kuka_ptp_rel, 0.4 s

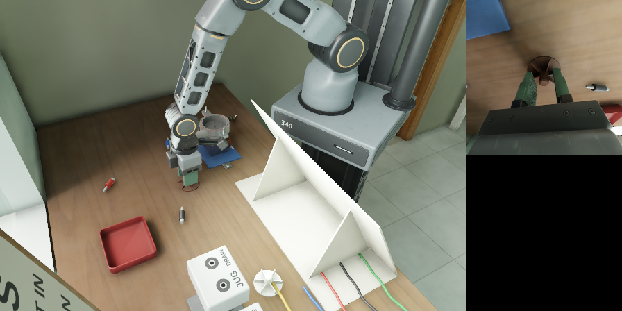R joints 29 49 109 1 22 -5, 429 -202 32, 1 0 -100, 42 91 0, 32. Torso joints 575. Base. Camera 904 331 722, -59 -47 -66, -62 78 1

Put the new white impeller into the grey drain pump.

PTP_REL {A1 -4.38, A2 -9.08, A3 4.00, A4 -0.88, A5 4.78, A6 -7.61}
